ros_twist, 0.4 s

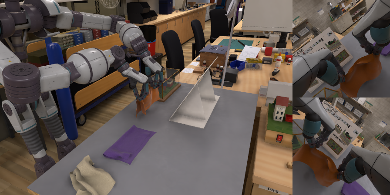R 648 145 992, 0 0 -100, 97 23 0, 0, tips 22 46 154, 31 63 155, 6 61 153. L 658 304 997, 0 0 -100, -98 19 0, 0, tips 20 -45 154, 28 -64 155, 5 -65 155. Base. Camera 1164 -799 1506, -41 80 -44, 90 44 -3

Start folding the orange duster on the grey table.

right_twist: {linear: {x: 0.004, y: -0.001, z: 0.007}, angular: {x: 0.00, y: 0.00, z: 0.00}}
right_gripper: {position: 0.000}
right_thumb: {thumb_x: 0.000, thumb_y: 0.000, thumb_z: 0.000}
right_index: {index_x: 0.000, index_y: 0.000, index_z: 0.000}
right_middle: {middle_x: 0.000, middle_y: 0.000, middle_z: 0.000}
left_twist: {linear: {x: 0.000, y: 0.000, z: 0.000}, angular: {x: 0.00, y: 0.00, z: 0.00}}
left_gripper: {position: 0.000}
left_thumb: {thumb_x: 0.000, thumb_y: 0.000, thumb_z: 0.000}
left_index: {index_x: 0.000, index_y: 0.000, index_z: 0.000}
left_middle: {middle_x: 0.000, middle_y: 0.000, middle_z: 0.000}
cmd_vel: {linear: {x: 0.000, y: 0.000}, angular: {z: 0.000}}
